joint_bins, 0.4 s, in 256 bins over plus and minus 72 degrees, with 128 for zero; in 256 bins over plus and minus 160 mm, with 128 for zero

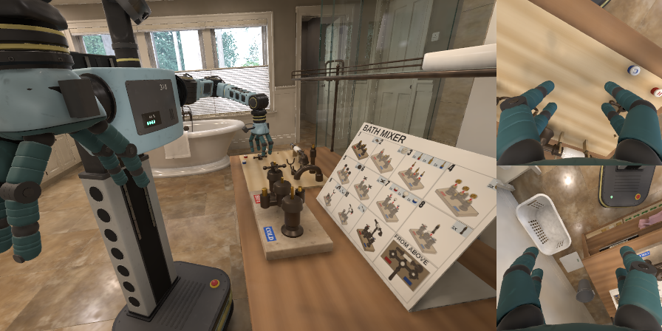R joints -34 85 60 115 -82 116 113, 344 -428 304, 0 0 -100, 0 100 0, 112, tips 19 -66 131, 19 66 131, -19 66 131, -19 -66 131. L joints 78 98 -92 127 83 -77 -10, 332 387 105, 0 -1 -100, -77 64 -1, 70, tips 18 43 131, 19 -43 131, -19 -43 131, -19 43 131. Torso joints 648. Base. Camera 586 -577 416, -30 89 -36, 95 29 -7

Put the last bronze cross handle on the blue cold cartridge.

128 128 128 128 127 127 128 255 128 128 128 128 128 128 128 128 128 128 128 128 133 141 114 107 131 138 123 161 128 128 128 128 128 128 128 128 128 128 128 128 130 128 128 128
